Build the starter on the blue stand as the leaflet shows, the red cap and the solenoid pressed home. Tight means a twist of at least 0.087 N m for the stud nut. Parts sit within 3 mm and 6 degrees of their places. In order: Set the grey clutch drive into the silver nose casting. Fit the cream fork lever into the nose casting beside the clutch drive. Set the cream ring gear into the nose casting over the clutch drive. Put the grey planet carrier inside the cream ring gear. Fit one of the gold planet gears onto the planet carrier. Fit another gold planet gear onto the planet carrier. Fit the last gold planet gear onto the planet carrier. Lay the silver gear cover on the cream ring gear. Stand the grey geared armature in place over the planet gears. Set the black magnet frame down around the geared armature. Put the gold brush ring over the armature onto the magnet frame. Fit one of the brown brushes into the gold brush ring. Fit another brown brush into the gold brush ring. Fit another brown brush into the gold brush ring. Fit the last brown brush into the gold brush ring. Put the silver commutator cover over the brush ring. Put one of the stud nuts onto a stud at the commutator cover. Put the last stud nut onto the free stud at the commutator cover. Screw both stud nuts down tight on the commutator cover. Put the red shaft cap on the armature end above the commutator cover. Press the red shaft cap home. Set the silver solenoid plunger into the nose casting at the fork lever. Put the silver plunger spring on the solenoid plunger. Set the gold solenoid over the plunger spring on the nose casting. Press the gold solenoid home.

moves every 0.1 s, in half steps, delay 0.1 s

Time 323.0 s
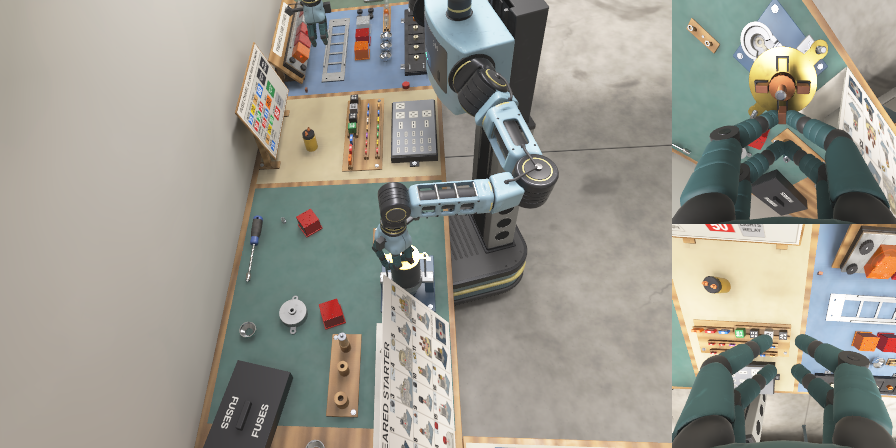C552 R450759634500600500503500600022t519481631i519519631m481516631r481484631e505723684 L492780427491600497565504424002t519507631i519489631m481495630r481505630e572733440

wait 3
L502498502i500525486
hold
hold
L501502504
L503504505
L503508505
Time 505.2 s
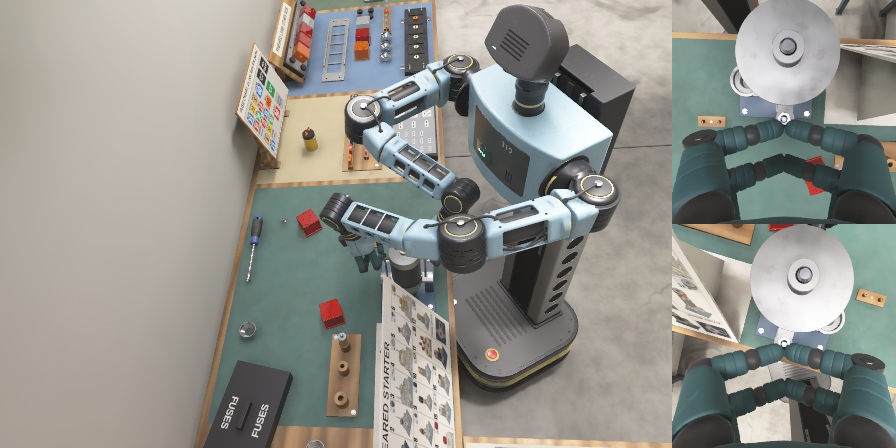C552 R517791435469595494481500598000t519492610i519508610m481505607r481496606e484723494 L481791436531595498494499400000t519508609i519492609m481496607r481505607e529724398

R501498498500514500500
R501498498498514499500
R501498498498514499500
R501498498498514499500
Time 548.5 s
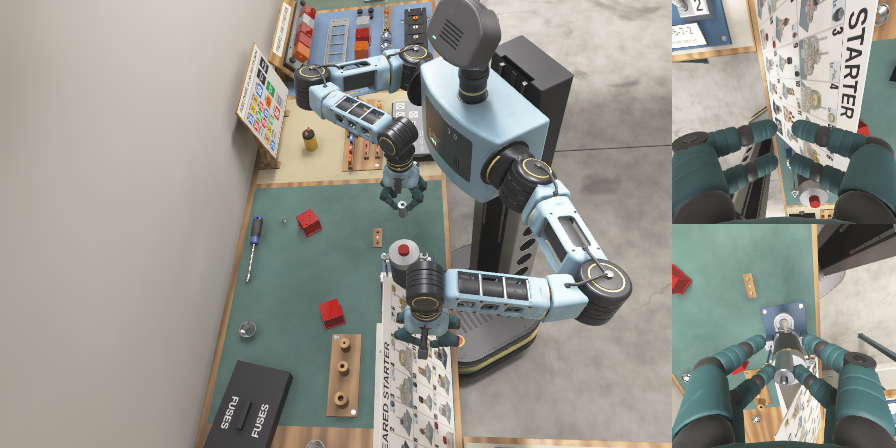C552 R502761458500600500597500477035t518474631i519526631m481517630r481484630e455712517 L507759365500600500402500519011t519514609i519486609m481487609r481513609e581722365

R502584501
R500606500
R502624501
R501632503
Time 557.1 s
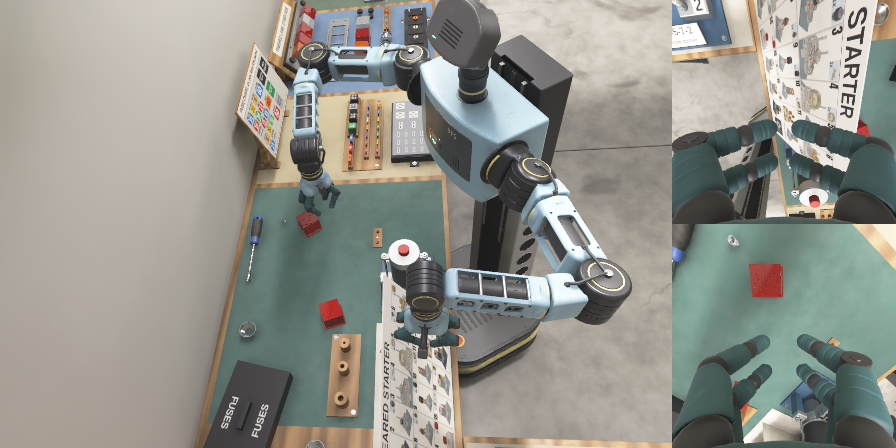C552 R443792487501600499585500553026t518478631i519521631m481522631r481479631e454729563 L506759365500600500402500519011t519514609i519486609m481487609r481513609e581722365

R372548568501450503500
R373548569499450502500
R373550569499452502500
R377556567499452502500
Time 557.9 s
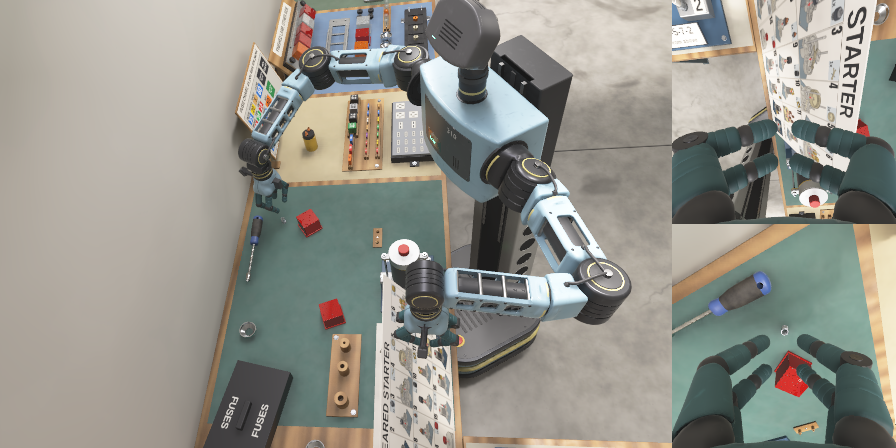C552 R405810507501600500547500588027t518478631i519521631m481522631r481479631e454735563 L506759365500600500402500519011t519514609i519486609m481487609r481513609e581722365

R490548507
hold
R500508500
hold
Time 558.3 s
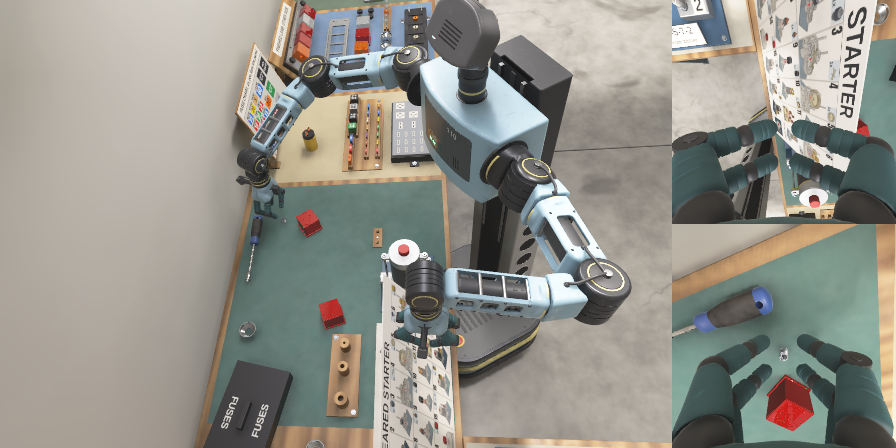C552 R401819509500600500541500591027t518478631i519521631m481522631r481479631e453739560 L506759365500600500402500519011t519514609i519486609m481487609r481513609e581722365

R500500500500500500500
hold
hold
hold
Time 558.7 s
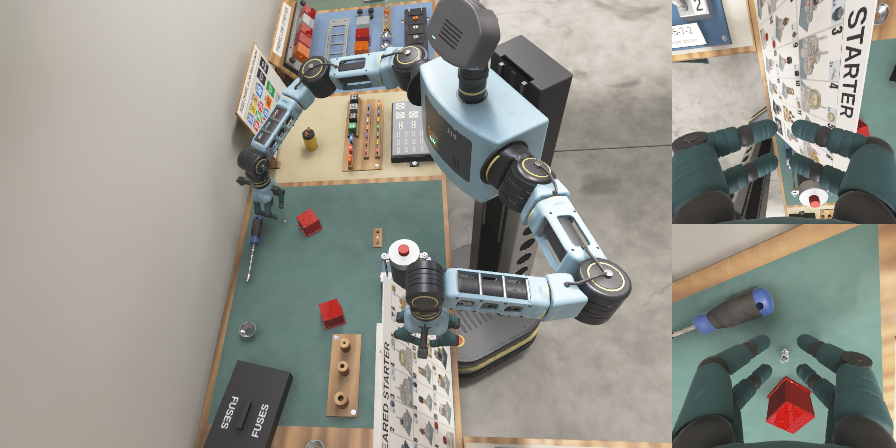C552 R401819509500600500541500591027t518478631i519521631m481522631r481479631e453739560 L506759365500600500402500519011t519514609i519486609m481487609r481513609e581722365

R507512499
R510526498
R512542497
R509548500
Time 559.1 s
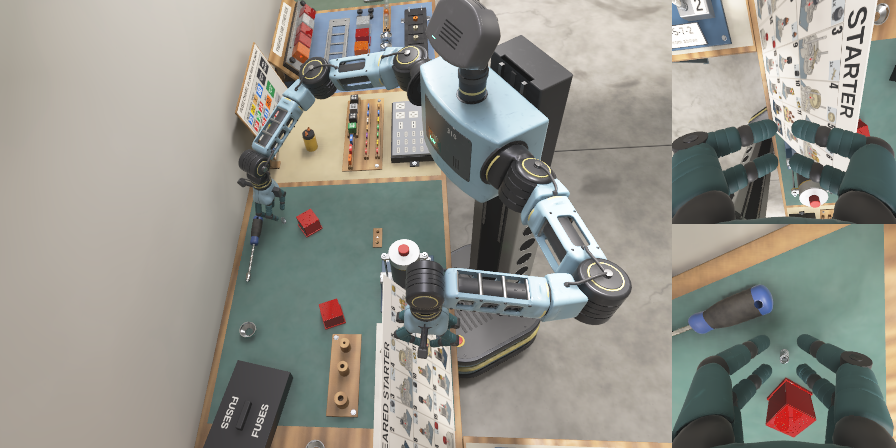C552 R402822509500600500541500591027t518478631i519521631m481522631r481479631e453739559 L506759365500600500402500519011t519514609i519486609m481487609r481513609e581722365

R504544500
R504536502
R502522501
hold
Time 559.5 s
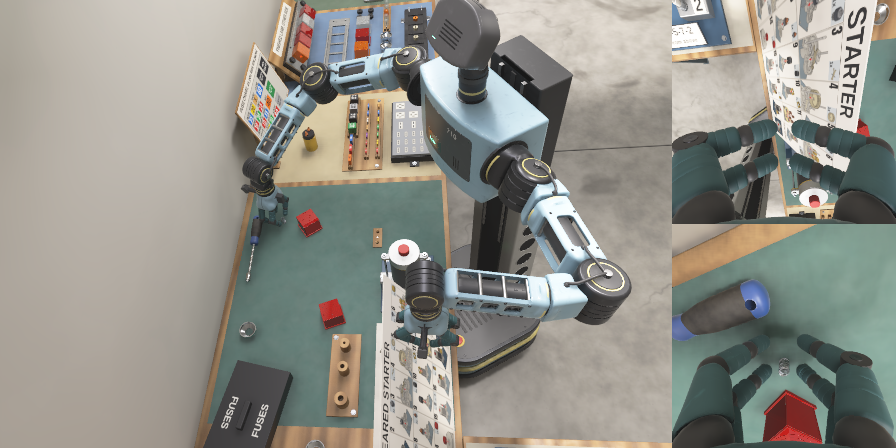C552 R402828508500600500541500591027t518478631i519521631m481522631r481479631e453743557 L506759365500600500402500519011t519514609i519486609m481487609r481513609e581722365

hold
hold
hold
Rm500483498r500517498
Rm500476490r500524490
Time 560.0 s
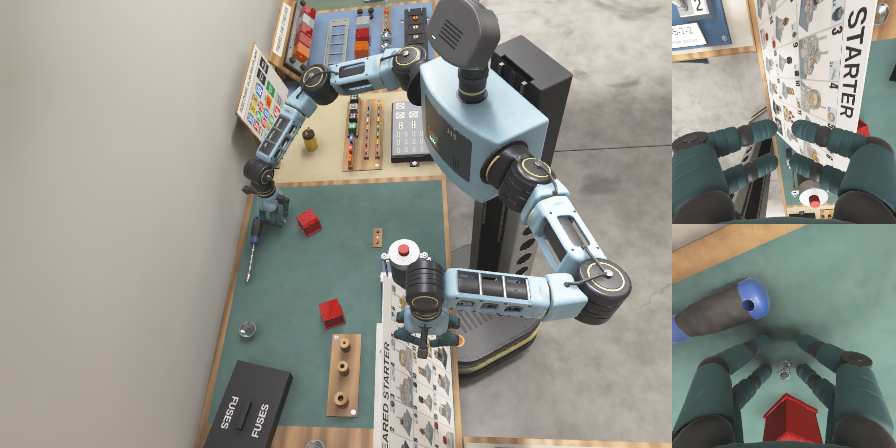C552 R402829508500600500541500591027t518478631i519521631m481521631r481479631e454743557 L506759365500600500402500519011t519514609i519486609m481487609r481513609e581722365

Rm500476490r500524490
Rm500477488r500523488
Rm500477488r500523488
hold
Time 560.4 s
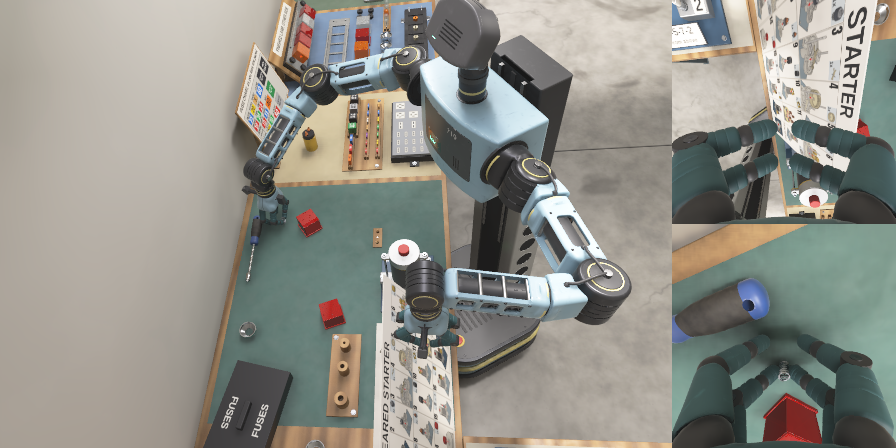C552 R402829508500600500541500591027t518478631i519521631m481512629r481488630e454743557 L506759365500600500402500519011t519514609i519486609m481487609r481513609e581722365

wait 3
R502496501
R502492501
R502482501
R502472501
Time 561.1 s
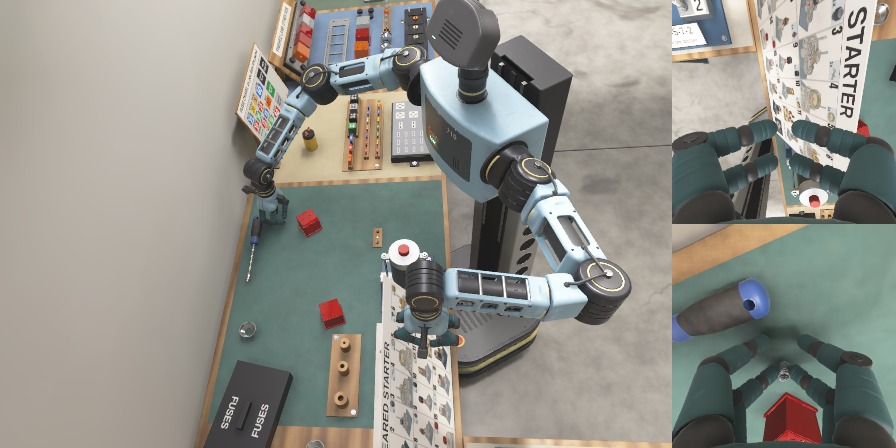C552 R402829508500600500541500591027t518478631i519521631m481512629r481488630e454743557 L506759365500600500402500519011t519514609i519486609m481487609r481513609e581722365

R502462501
R502458501
R501468503
R502480501
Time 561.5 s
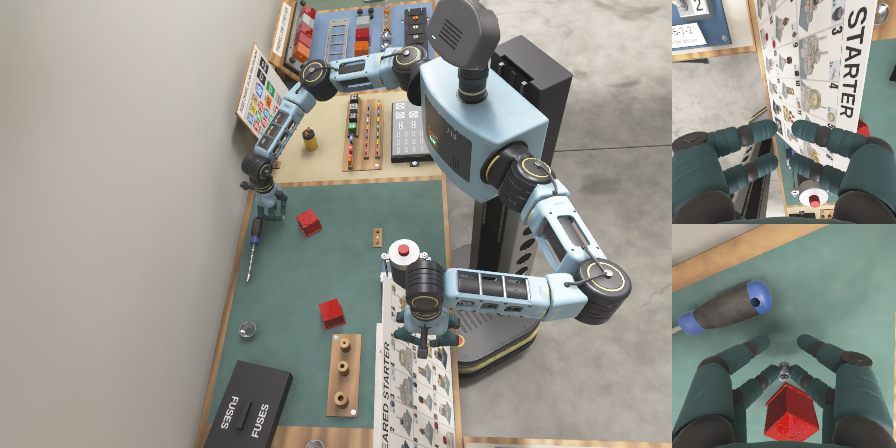C552 R402823508500600500541500591027t518478631i519521631m481512629r481488630e454741559 L506759365500600500402500519011t519514609i519486609m481487609r481513609e581722365

R502492501
hold
hold
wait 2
R502474501
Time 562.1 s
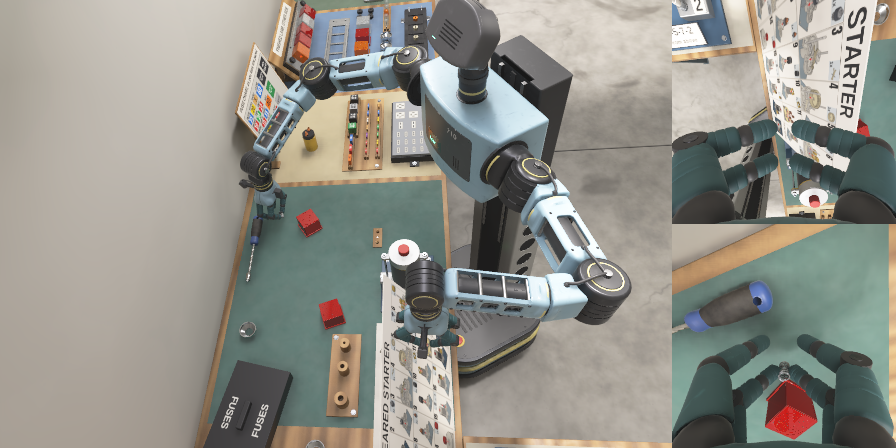C552 R402822508500600500541500591027t518478631i519521631m481512629r481488630e454740559 L506759365500600500402500519011t519514609i519486609m481487609r481513609e581722365

R505448498
R519416491500506500500
R539400483501512498500
R569404466501518498500e505458527
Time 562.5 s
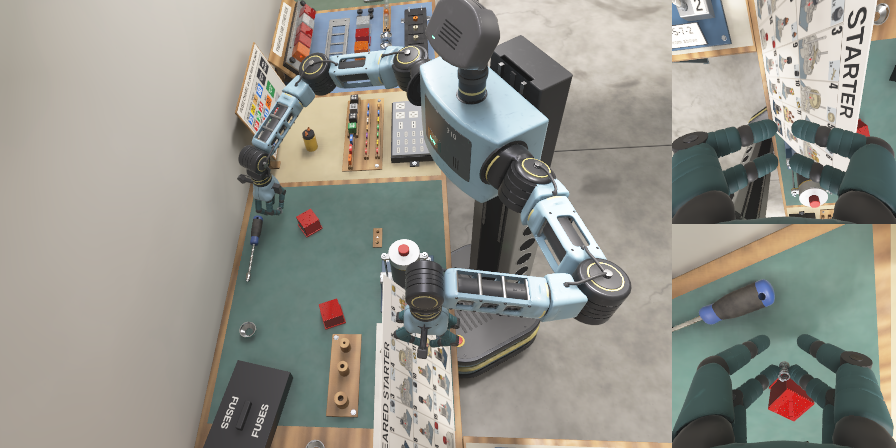C552 R404814508500600500542500591027t518478631i519521631m481512629r481488630e454738561 L506759365500600500402500519011t519514609i519486609m481487609r481513609e581722365

R595418451501522498500e505462522
R615434441501524498500
R624444436501524498500
R627450435501524498500
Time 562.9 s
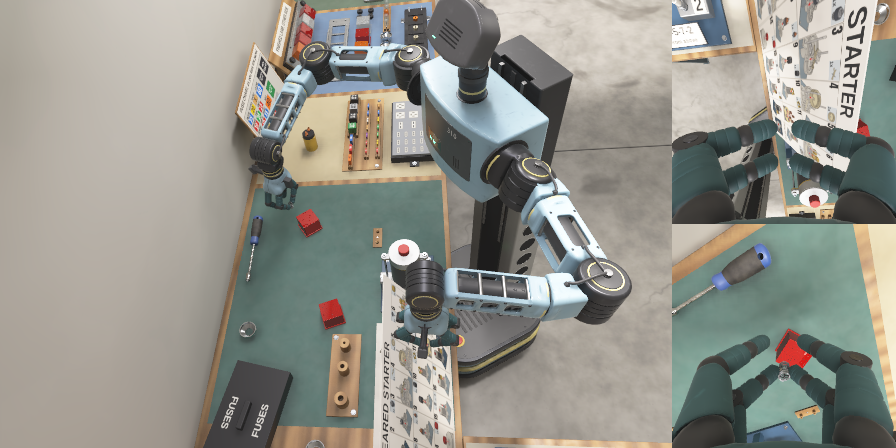C552 R420800499500600500553500585027t518478631i519521631m481512629r481488630e455731566 L506759365500600500402500519011t519514609i519486609m481487609r481513609e581722365

R627450435501524498500
R629452436501524498500
R629450434499524497500
R629450434499526497500
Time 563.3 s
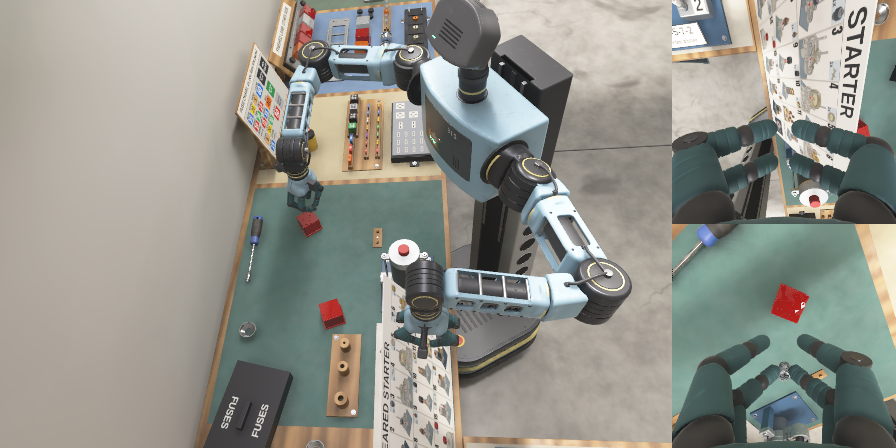C552 R437793489500600501563500578027t518478631i519521631m481512629r481488630e454729564 L506759365500600500402500519011t519514609i519486609m481487609r481513609e581722365

R629450434499526497500e481482441
R628450433501524498500e482478430
R627452435501524498500e483478417
R629452434502524496500e485476407
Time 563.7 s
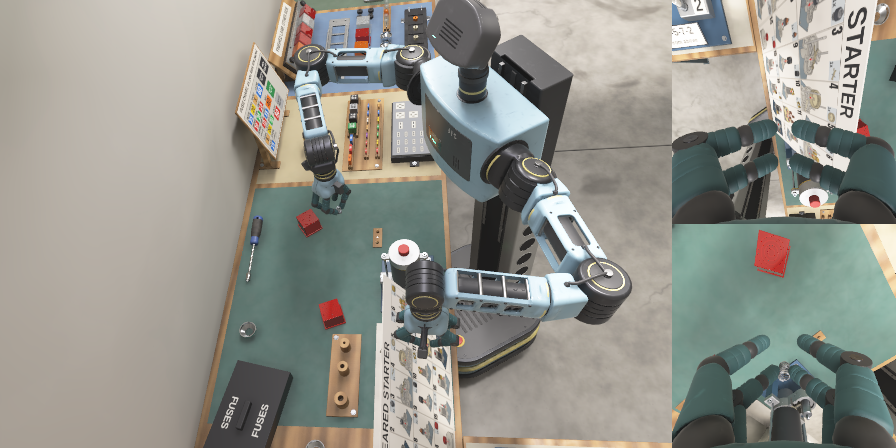C552 R457785479500600501573500569027t518478631i519521631m481512629r481488630e451726556 L506759365500600500402500519011t519514609i519486609m481487609r481513609e581722365

R629450434500524496500
R629450434499524497500
R629452434499524497500
R629458434499524497500
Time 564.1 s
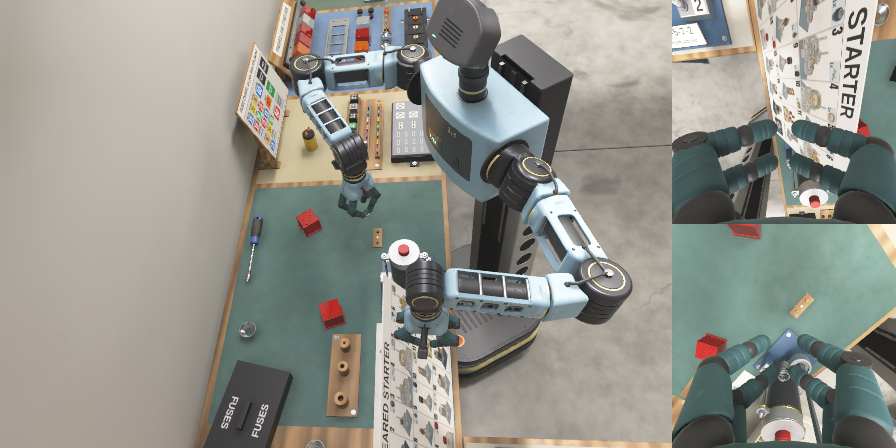C552 R477777468501600501581499559027t518478631i519521631m481512629r481488630e449722541 L506759365500600500402500519011t519514609i519486609m481487609r481513609e581721365

R626472437499524497500
R605518449499520497500
R576568464499516497500
R544606481
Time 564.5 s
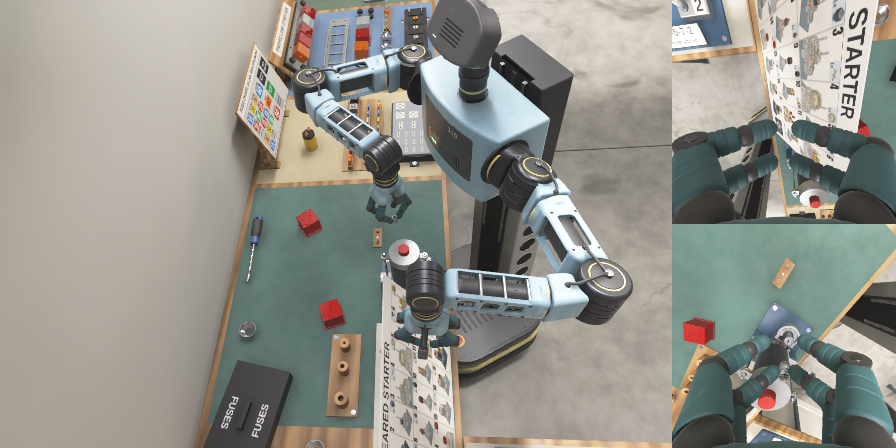C552 R495775458501600501588499548027t518478631i519521631m481512629r481488630e452719523 L507759365500600500402500519011t519514609i519486609m481487609r481513609e581721365

R521616492
R509604500
R505582503
R505550504
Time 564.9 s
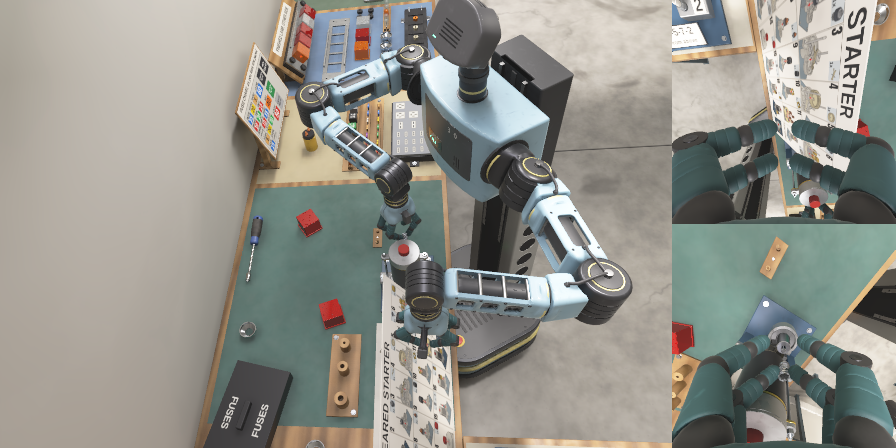C552 R499792456502600501589498546027t518478631i519521631m481512629r481488630e453727517 L506759365500600500402500519011t519514609i519486609m481487609r481513609e581721365

hold
hold
R501502503
hold
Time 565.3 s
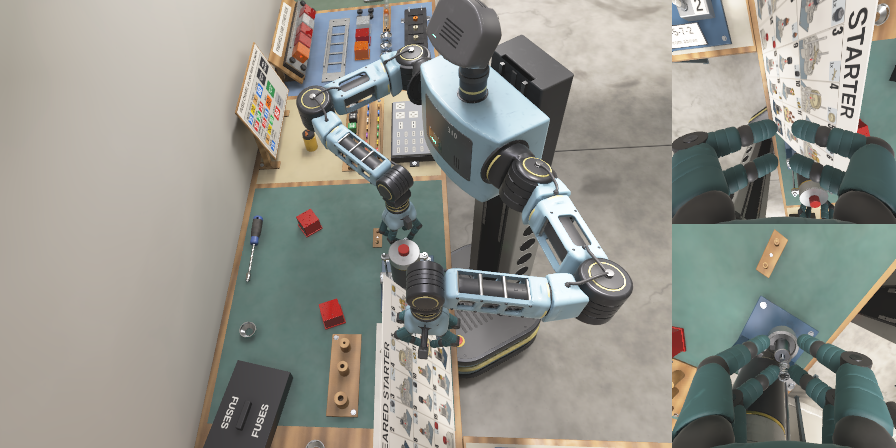C552 R499797457502600501589498546027t518478631i519521631m481512629r481488630e453730517 L507759365500600500402500519011t519514609i519486609m481487609r481513609e581721365

hold
R500502500499500502500
R500506500498502504500
R500510500497502505500
R499512502497502505500
R501514503497500505500
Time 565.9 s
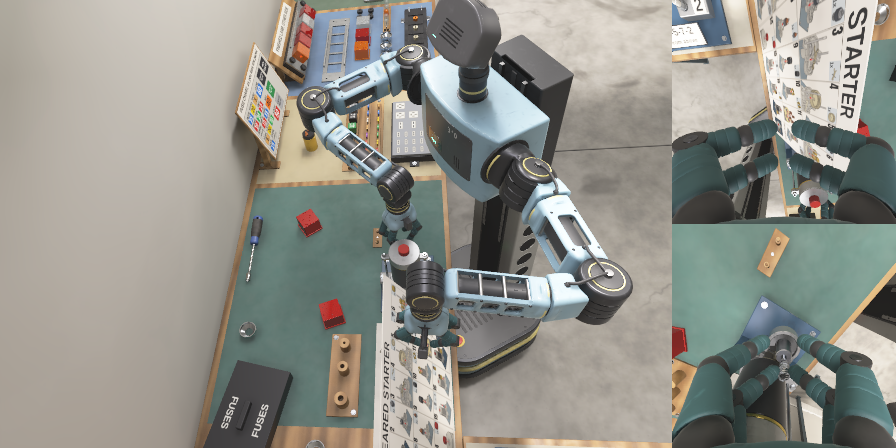C552 R499798456500600500589500545027t518478631i519521631m481512629r481488630e453730516 L507759365500600500402500519011t519514609i519486609m481487609r481513609e581721365

R501514503
R501516503
R501514503
R501512503
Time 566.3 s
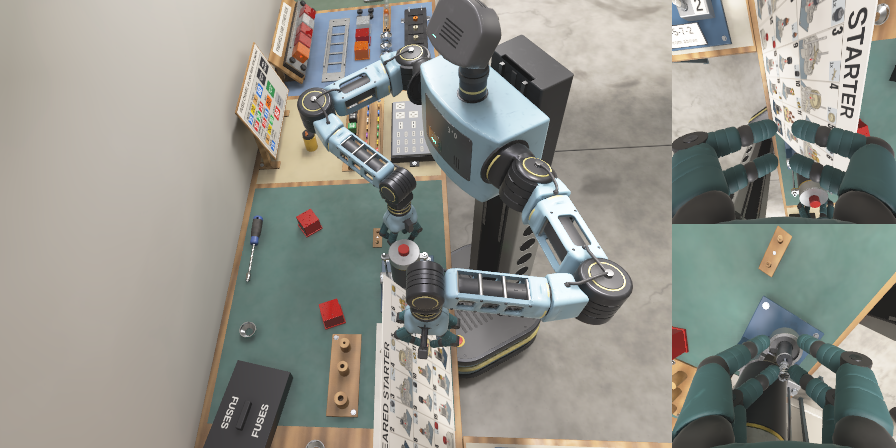C552 R499800456498600500589502545027t518478631i519521631m481512629r481488630e454731516 L507759365500600500402500519011t519514609i519486609m481487609r481513609e581721365

R501508503
hold
hold
hold
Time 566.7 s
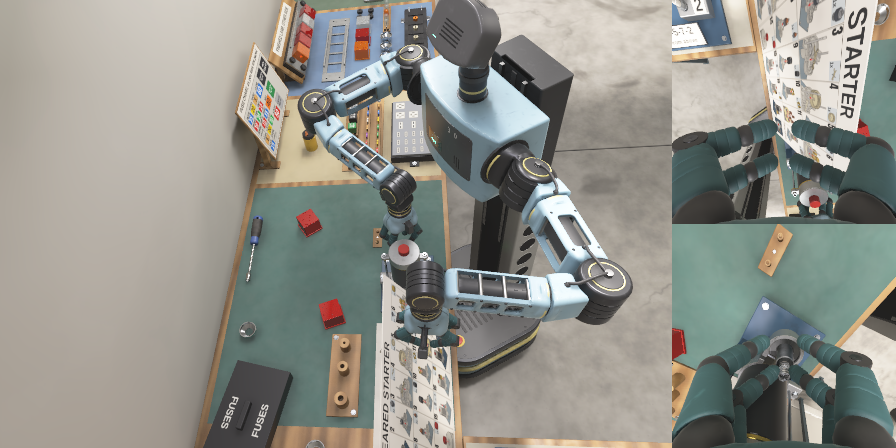C552 R499802456498600499589502545027t518478631i519521631m481512629r481488630e454732516 L507759365500600500402500519011t519514609i519486609m481487609r481513609e581721365

Rm500495497r500504497
Rm500513499r500488500
Rm500511498r500487499
Rm500511497r500487498
Rm500504500r500496500
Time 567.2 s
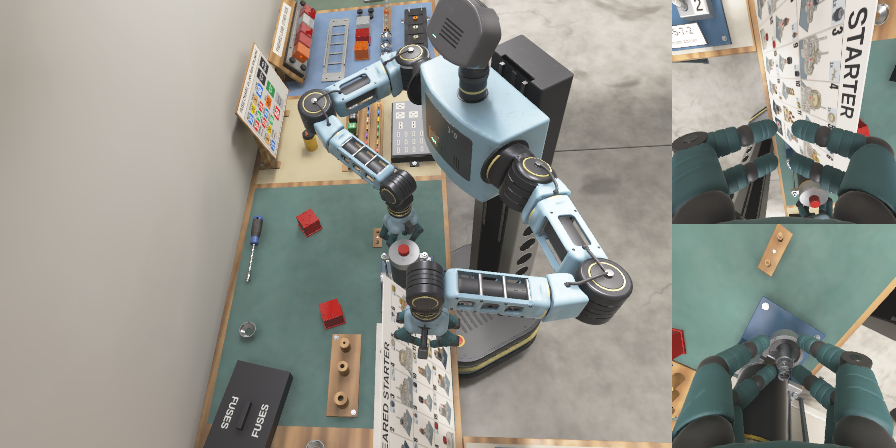C552 R499802456498600499589502545027t518478631i519521631m481519628r481481629e454732516 L507759365500600500402500519011t519514609i519486609m481487609r481513609e581721365

Rm500498503r500503502
Rm500496504r500506503
Rm500496503
hold
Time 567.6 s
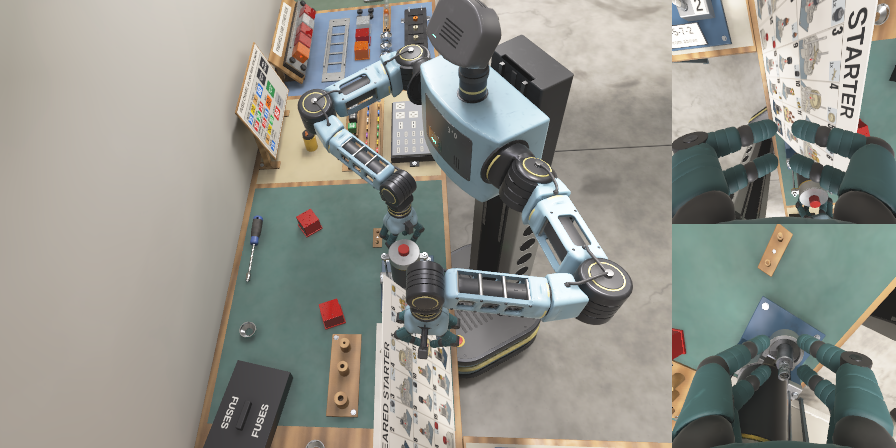C552 R499802456498600499589502545027t518478631i519521631m481521630r481478630e454732516 L507759365500600500402500519011t519514609i519486609m481487609r481513609e581721365

hold
Rm500499500r500501500
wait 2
R501482503
R501460503
R501428503e496462505
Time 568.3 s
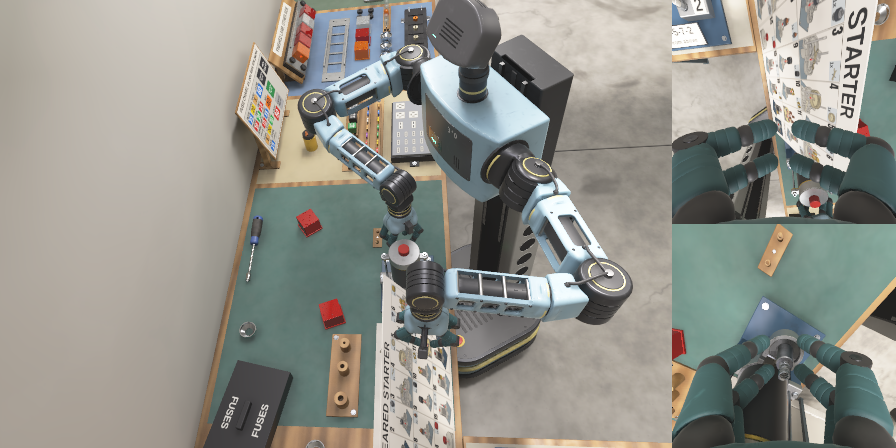C552 R499802456498600499589502545027t518478631i519521631m481519631r481482631e454732516 L507759365500600500402500519011t519514609i519486609m481487609r481513609e581721365

R501402503e497448507 Le498504499
R501386503
R501382503
R501396503
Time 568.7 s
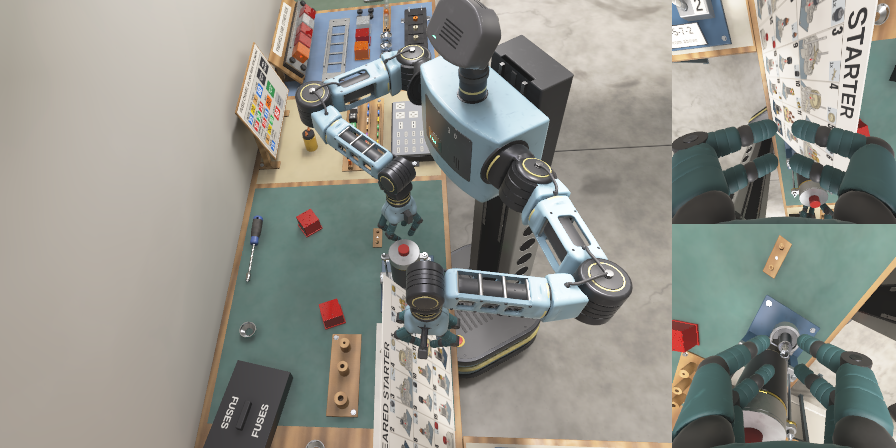C552 R499788456498600499589502545027t518478631i519521631m481519631r481482631e453725517 L507759365500600500402500519011t519514609i519486609m481487609r481513609e581722365

R500418504
R500448504
hold
hold
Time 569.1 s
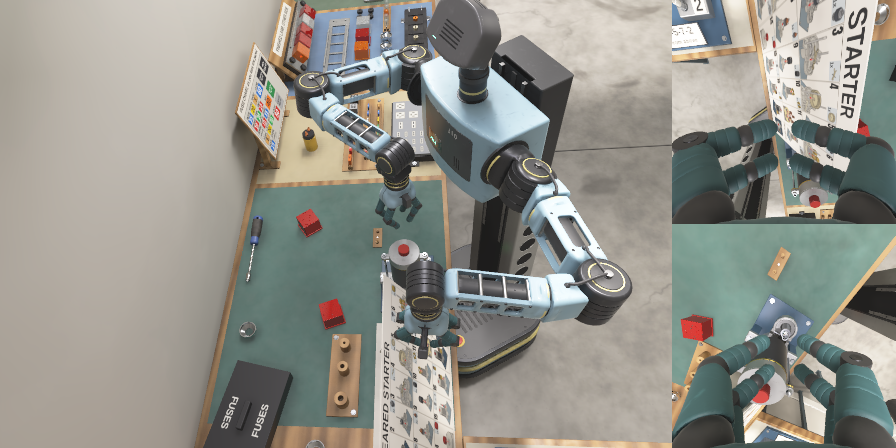C552 R499774456498600499589502545027t518478631i519521631m481519631r481482631e453718518 L507759365500600500402500519011t519514609i519486609m481487609r481513609e581722365

hold
hold
R484496521500496500500t500495500i500506500m500508500r500491500
R464496541500494500500t500491500i500509500m500512500r500488500
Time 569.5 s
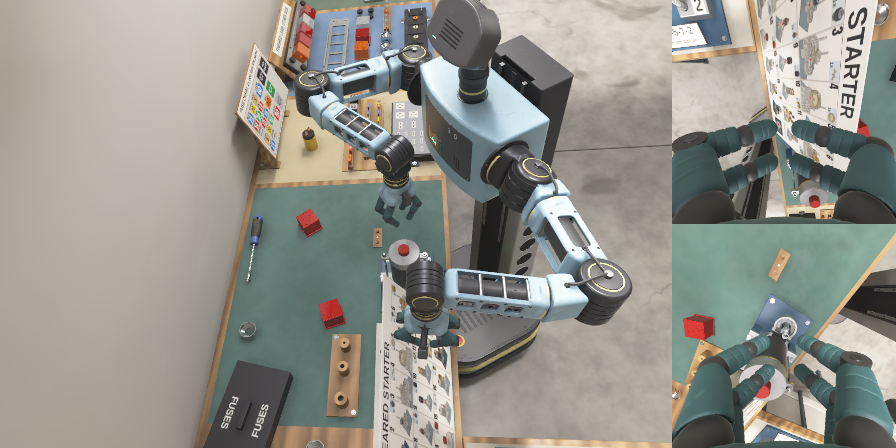C552 R499773456498600499589502545027t518478631i519521631m481519631r481481631e453718518 L507759365500600500402500519011t519514609i519486609m481487609r481513609e581722365

R433502559500488500500
R406510569500484500500
R387520573500482500500
R377524575500480500500m500501500
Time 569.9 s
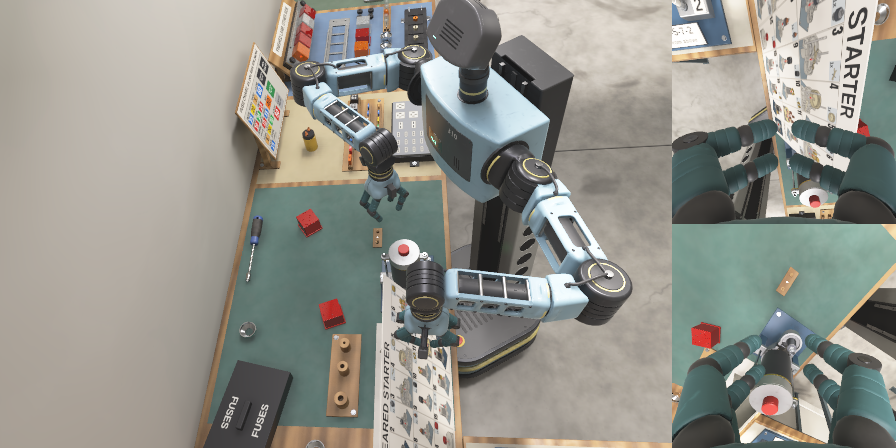C552 R488773465499600499586502551044t518470631i519530631m481530631r481470631e451719529 L507759365500600500402500519011t519514609i519486609m481487609r481513609e581722365

R377528580500480500500
R380528588502478501500
R387528598502478501500
R392528605502478501500
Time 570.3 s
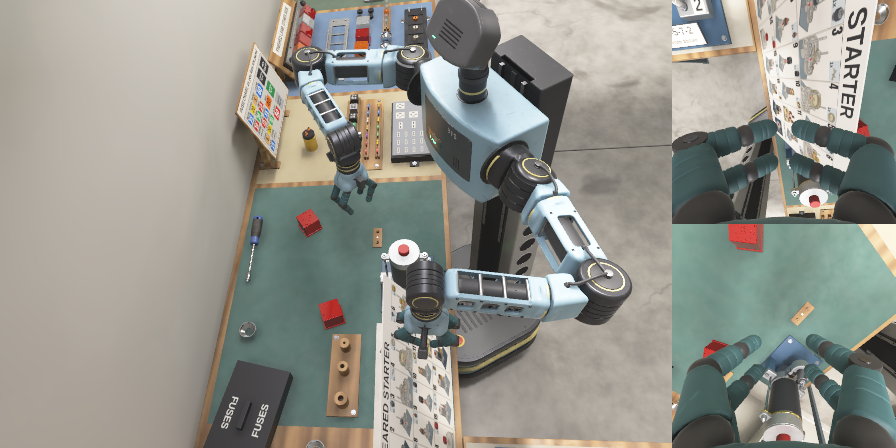C552 R469778477500600498580501560044t518469631i519530631m481530631r481470631e450723550 L506759365500600500402500519011t519514609i519486609m481487609r481513609e581722365

R400528612502480501500
R407528620501480503500
R417530627501480503500
R428528632501478503500
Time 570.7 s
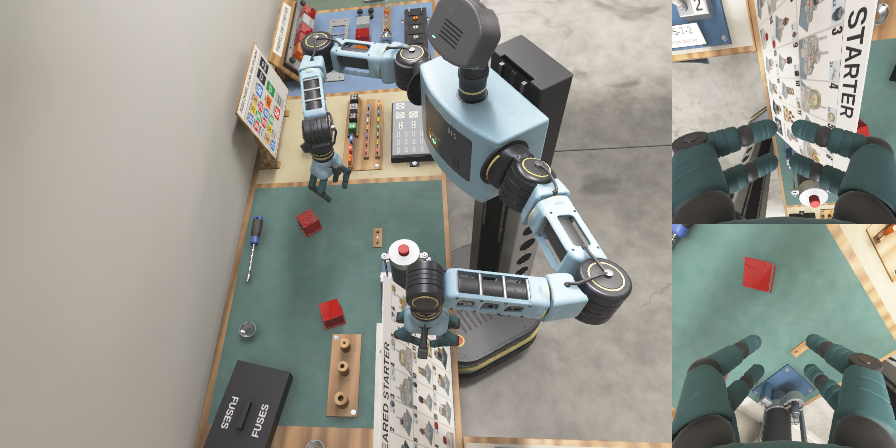C552 R453782494500600499572501569044t518469631i519530631m481530631r481470631e456726569 L506759365500600500402500519011t519514609i519486609m481487609r481513609e581722365

R439528637502478501500
R448528641502478501500
R457528645502478501500
R467528648502480501500
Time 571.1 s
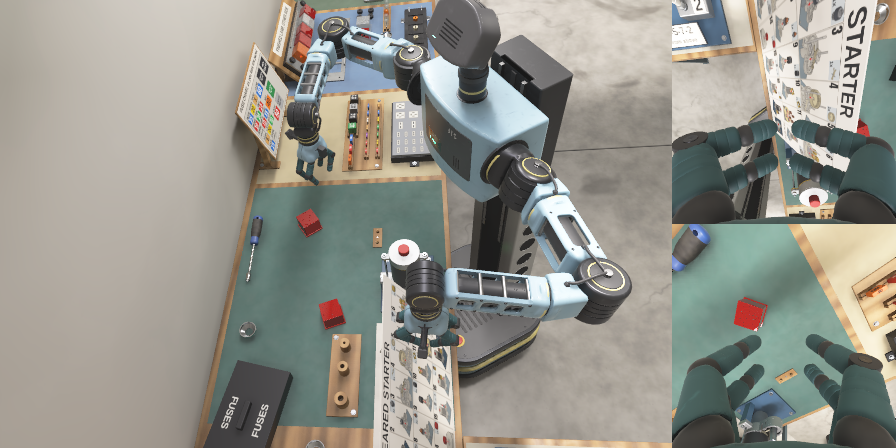C552 R443787515500600498564501577044t518469631i519530631m481530631r481470631e468728586 L506759365500600500402500519011t519514609i519486609m481487609r481513609e581722365

R480528649502480501500
R490528650502480501500
R501528650502478501500
R506528648502478501500e604498548 Le498498499
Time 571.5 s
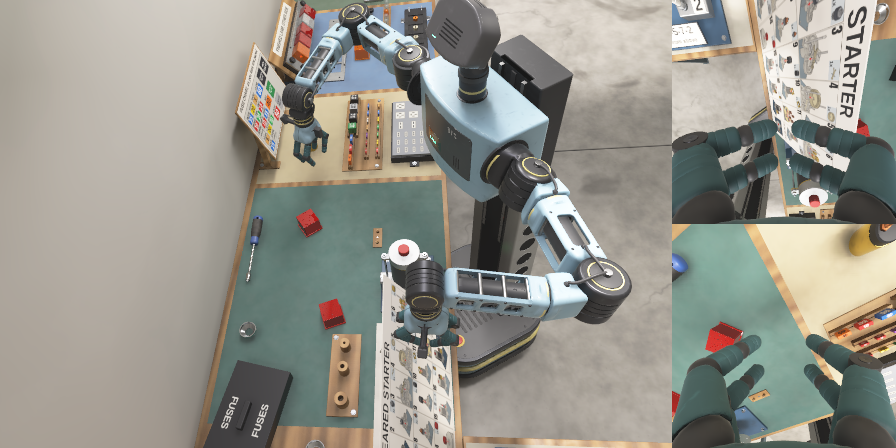C552 R439792539500600498555501584044t518469631i519530631m481530631r481470631e483727599 L506759365500600500402500519011t519514609i519486609m481487609r481513609e581722365

R504528649502478501500e595500537
R494528647502480501500e579502525
R476528643503480499500e550500516
R457530636503480499500e521498507
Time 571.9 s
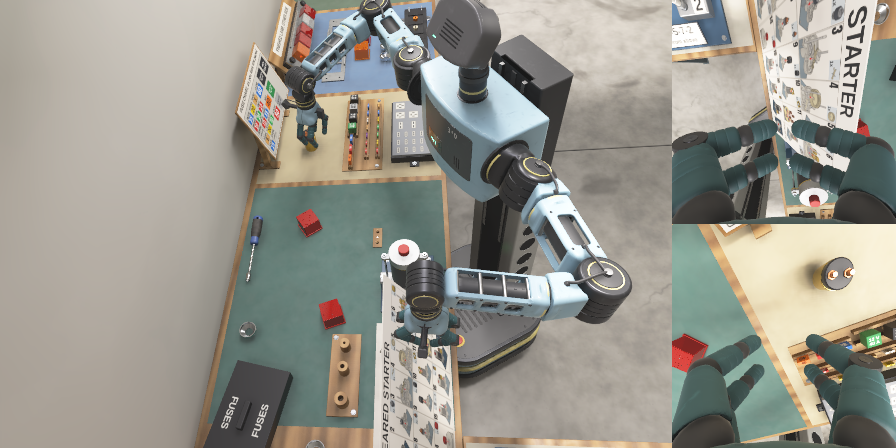C552 R439796562500600498545501590044t518469631i519530631m481530631r481470631e499727606 L507759366500600500402500519011t519514609i519486609m481487609r481513609e581722365

R447534625503480499500e496500498
R446538612502480501500e480502495
R456542586e477502494
R471542559501490503500e477502494
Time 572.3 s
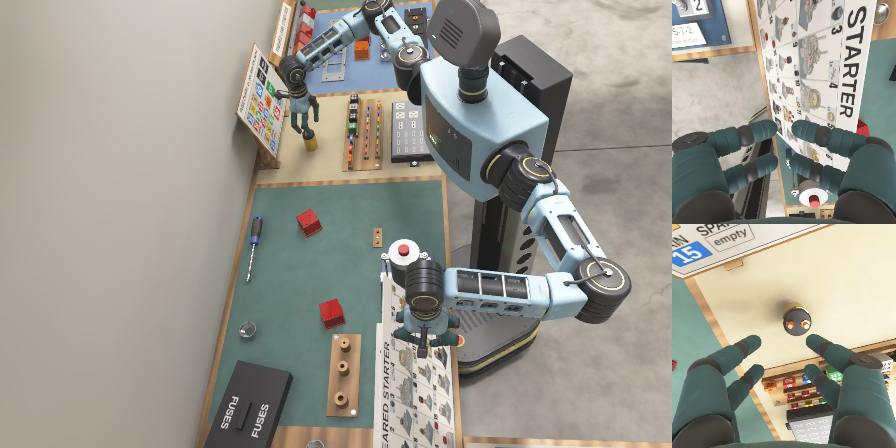C552 R431802582501600499535501594044t518469631i519530631m481530631r481470631e501727606 L506759366500600500402500519011t519514609i519486609m481487609r481513609e581722365

R483530532e485502493
Re491502496
hold
R502500501502500501500
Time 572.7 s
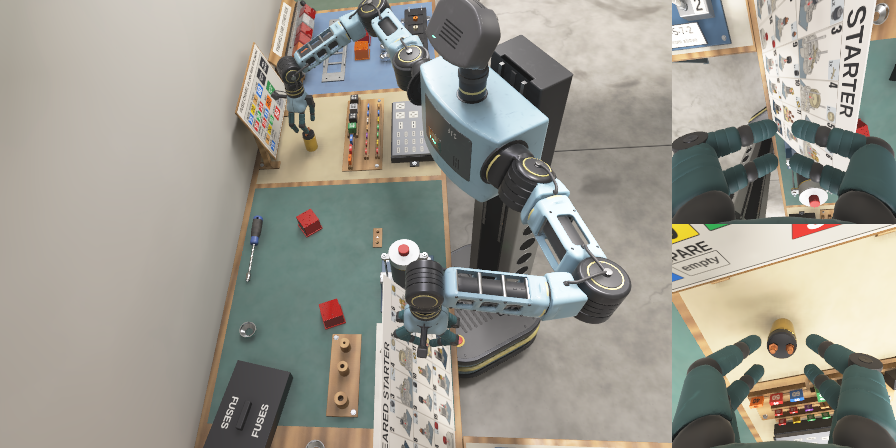C552 R428807588500600499532501595044t518469631i519530631m481530631r481470631e498727605 L506759366500600500402500519011t519514609i519486609m481487609r481513609e581722365

hold
hold
R504510495500502500500
R506524492502506501500
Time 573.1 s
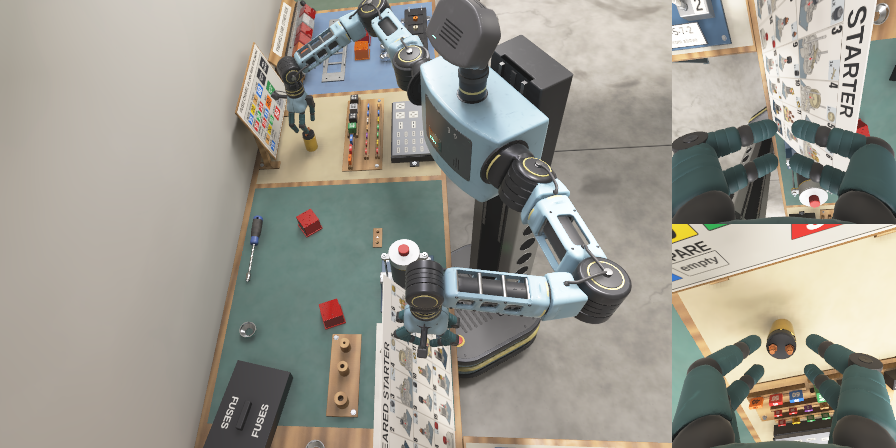C552 R428807588500600500532500595044t518469631i519530631m481530631r481470631e498727605 L506759366500600500402500519011t519514609i519486609m481487609r481513609e581722365

R509540491502508501500
R506552492
R505556494500504500500
R503552497
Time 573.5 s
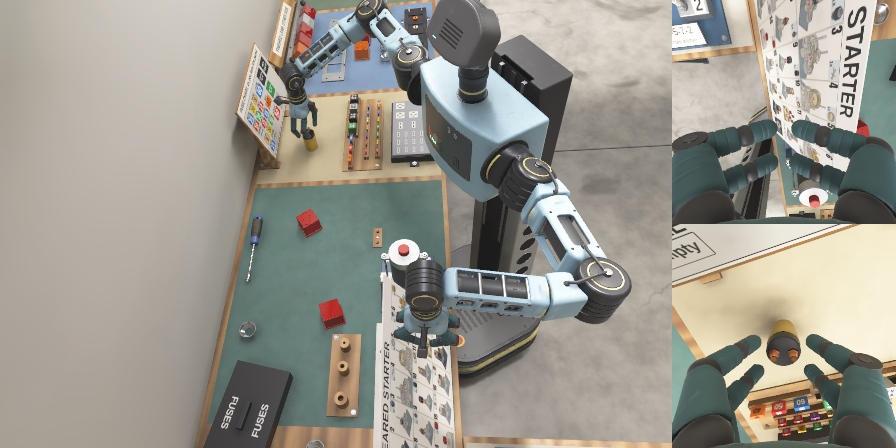C552 R428813586500600501535499594044t518469631i519530631m481530631r481470631e497727605 L506759366500600500402500519011t519514609i519486609m481487609r481513609e581722365

R504542500
R502530501
R502518501
hold
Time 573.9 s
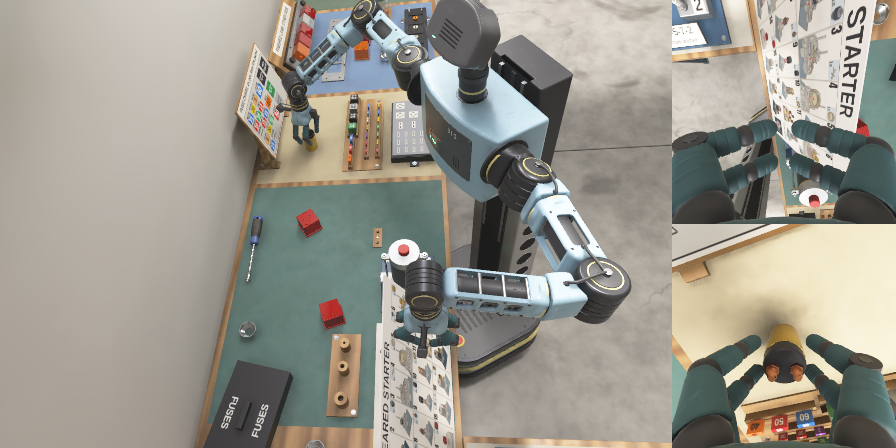C552 R429820586501600500536499593044t518469631i519530631m481530631r481470631e494728604 L506759366500600500402500519011t519514609i519486609m481487609r481513609e581722365

hold
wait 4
R503498497
hold
hold
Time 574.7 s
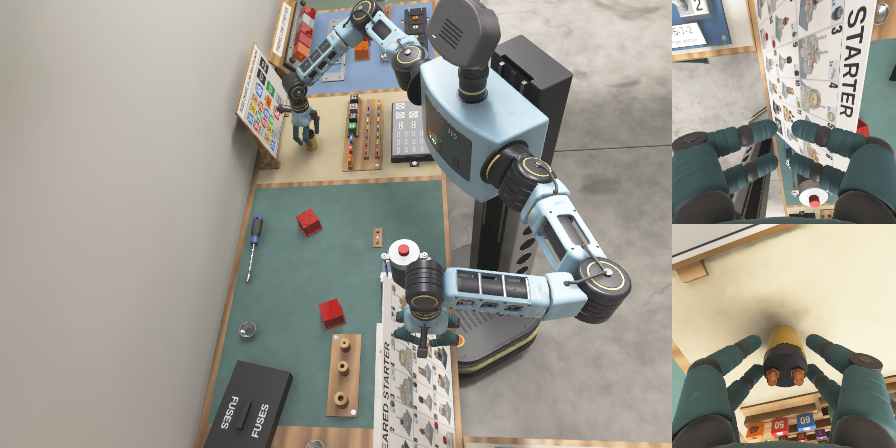C552 R429821586500600500536500593044t518469631i519530631m481530631r481470631e493728604 L506759366500600500402500519011t519514609i519486609m481487609r481513609e581722365

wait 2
Rt500511500i500489500m500488500r500512500
Rt500512500
Rt500511500i500489500m500489500r500511500
Rt500509497i500485495m500484495r500515495
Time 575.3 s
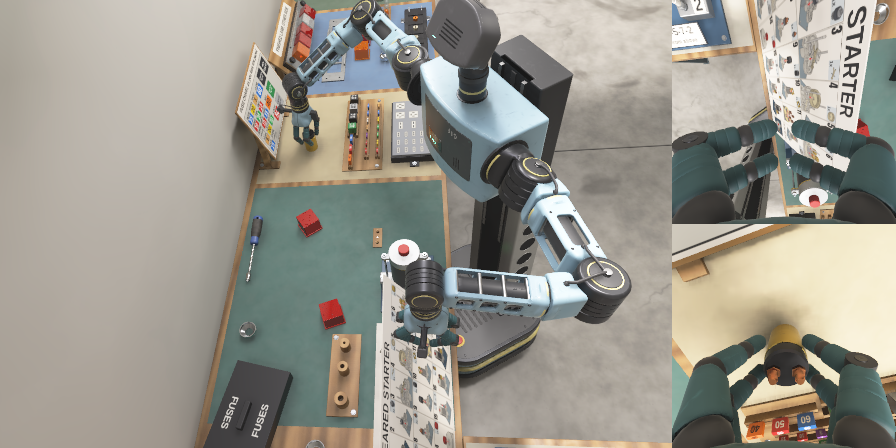C552 R429820586500600500536500593031t518477631i519524631m481524631r481477631e493728604 L506759366500600500402500519011t519514609i519486609m481487609r481513609e581722365

Rt500523488i500463479m500463478r500536479
Rt500535477i500449458m500449457r500549458
Ri500451460m500451459r500548460
R502492501t499535477i500450456m500451457r500548457
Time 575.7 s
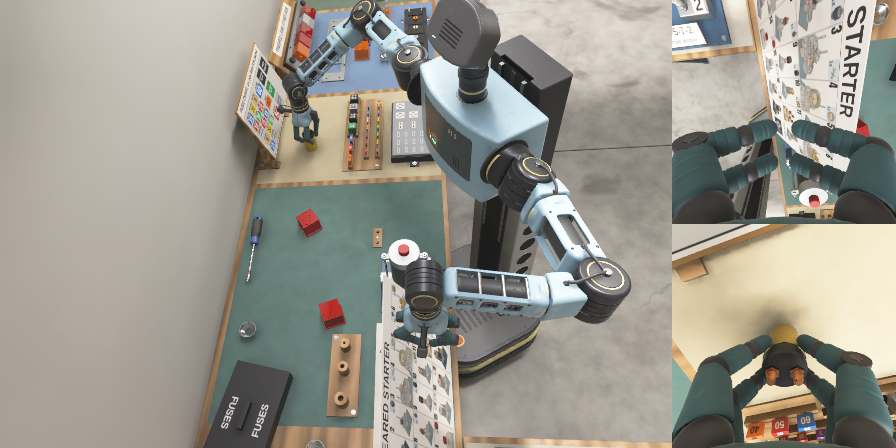C552 R429821586500600500536500593022t519481629i519520630m481519630r481483630e493728604 L506759366500600500402500519011t519514609i519486609m481487609r481513609e581722365

R502484501t499530482i500453463m500456465r500543466
R502472501t499526487i500458472m500461474r500538475
R503462499t499525487i500459473m500462475r500537476
R503456499t498525487
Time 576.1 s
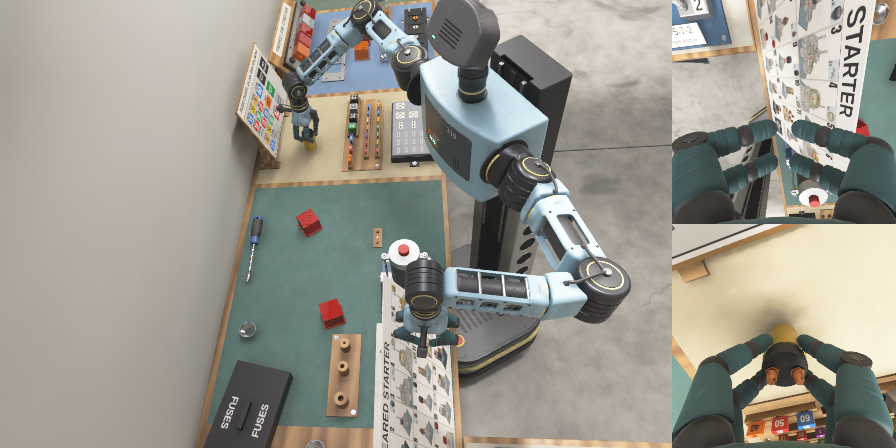C552 R429819586500600500536500593022t520482629i519520630m481517630r481483629e494728604 L506759366500600500402500519011t519514609i519486609m481487609r481513609e581722365

R503456499t498529484i500454467m500458469r500541470
Rt498532480i500451459m500454462r500545463
Rt498535477i500449453m500452456r500547457
hold
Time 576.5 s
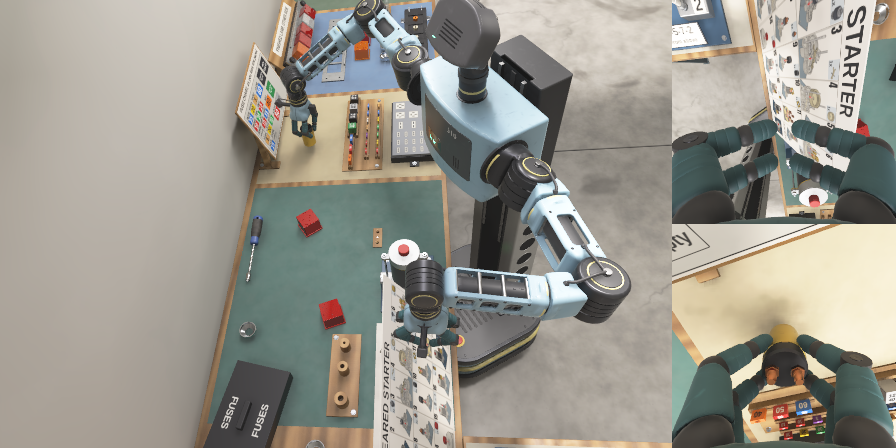C552 R429813586500600500536500593022t520482629i519520630m481517630r481484629e496727605 L506759366500600500402500519011t519514609i519486609m481487609r481513609e581722365

Ri500449454
hold
R503490499
R503470499
R504444495500502500500e519502507 Le498498499
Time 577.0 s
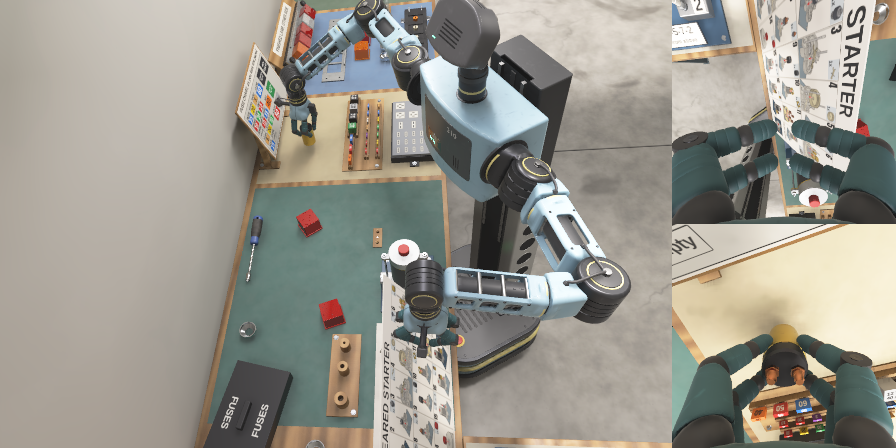C552 R429813586500600500536500593022t520482629i519520630m481517630r481484629e496727605 L506759366500600500402500519011t519514609i519486609m481487609r481513609e581722365

R513418482500508500500
R523402460500516500500
R541410431502524501500
R553426403502528501500
